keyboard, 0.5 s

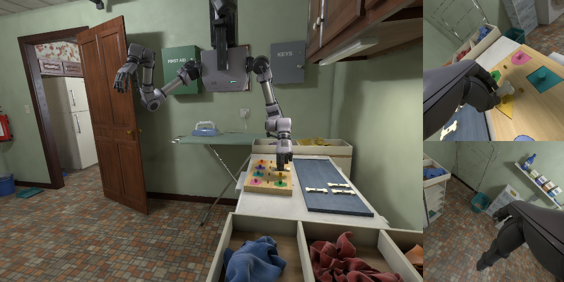R -395 -28 1097, 0 100 0, -25 0 -97, 96, tips 15 -12 123, 26 105 124, 5 106 125, -16 106 122, -40 102 103. L 319 379 998, 0 100 -3, 32 3 95, 11, tips 14 -33 124, 22 -60 125, 5 -59 125, -12 -42 56, -27 -39 52. Base. Camera 460, -1 22 97, 100 5 0

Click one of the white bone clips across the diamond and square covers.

L> a41 f4 w22 e1 x11
